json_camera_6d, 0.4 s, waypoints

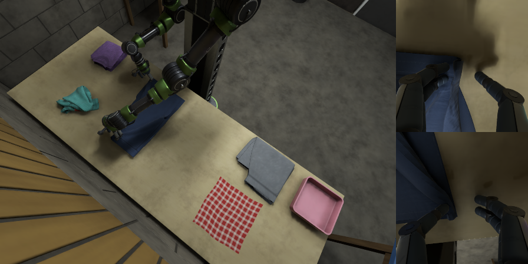R -340 -358 1267, -8 28 96, -79 -60 11, 45, tips 0 -32 145, 12 30 146, -12 30 146. L -493 10 1115, -26 49 84, -79 -60 10, 45, tips 0 31 146, 12 -30 147, -12 -31 147. Base. Camera 1113, 8 -35 -93
{"right": {"position": [-0.340, -0.358, 1.267], "rotation": [-0.602, 0.752, -0.270, -0.795, -0.598, 0.106], "gripper": 0.045, "thumb": [0.000, -0.032, 0.145], "index": [0.012, 0.030, 0.146], "middle": [-0.012, 0.030, 0.146]}, "left": {"position": [-0.493, 0.010, 1.115], "rotation": [-0.549, 0.637, -0.540, -0.795, -0.598, 0.103], "gripper": 0.045, "thumb": [0.000, 0.031, 0.146], "index": [0.012, -0.030, 0.147], "middle": [-0.012, -0.031, 0.147]}, "base": [0.000, 0.000, 0.000]}

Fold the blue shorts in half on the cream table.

{"right": {"position": [-0.372, -0.380, 1.270], "rotation": [-0.614, 0.765, -0.195, -0.785, -0.618, 0.048], "gripper": 0.045, "thumb": [0.000, -0.031, 0.145], "index": [0.012, 0.030, 0.146], "middle": [-0.012, 0.030, 0.146]}, "left": {"position": [-0.525, -0.013, 1.119], "rotation": [-0.533, 0.625, -0.571, -0.789, -0.611, 0.068], "gripper": 0.044, "thumb": [0.000, 0.032, 0.146], "index": [0.012, -0.030, 0.146], "middle": [-0.012, -0.029, 0.147]}, "base": [0.000, 0.000, 0.000]}
